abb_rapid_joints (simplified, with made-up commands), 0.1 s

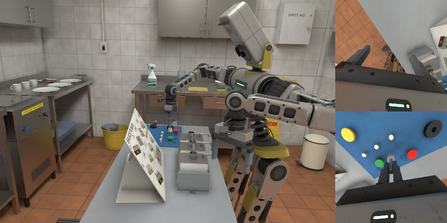R joints 98 78 -120 108 -95 69 60, 369 -388 107, 0 1 -100, -49 -87 0, 11. L joints 125 93 -119 126 -88 95 66, 309 380 233, 1 0 -100, 55 -84 0, 110. Torso joints 466. Base. Camera 629 1033 607, -16 -94 -29, -99 16 2
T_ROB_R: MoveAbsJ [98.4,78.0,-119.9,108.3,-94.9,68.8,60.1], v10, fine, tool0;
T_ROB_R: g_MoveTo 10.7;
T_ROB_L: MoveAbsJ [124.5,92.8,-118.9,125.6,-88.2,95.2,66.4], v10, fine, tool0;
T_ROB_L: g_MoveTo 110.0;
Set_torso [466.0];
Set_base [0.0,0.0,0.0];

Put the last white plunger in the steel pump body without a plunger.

T_ROB_R: MoveAbsJ [101.7,76.1,-116.1,114.7,-91.4,76.4,66.7], v400, fine, tool0;
T_ROB_R: g_MoveTo 0.0;
Set_base [-0.1,0.0,0.0];
